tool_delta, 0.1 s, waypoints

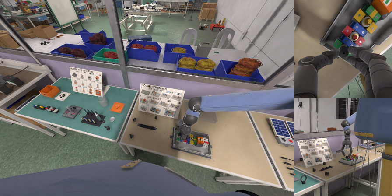R 270 807 296, 0 100 0, 35 0 -94, 24, tips 0 -24 176, 15 23 178, -15 23 178. Base. Camera 906, 0 77 64, 100 0 0

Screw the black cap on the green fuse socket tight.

R499502500500499413499t500500500i500499500m500500500 B500500500
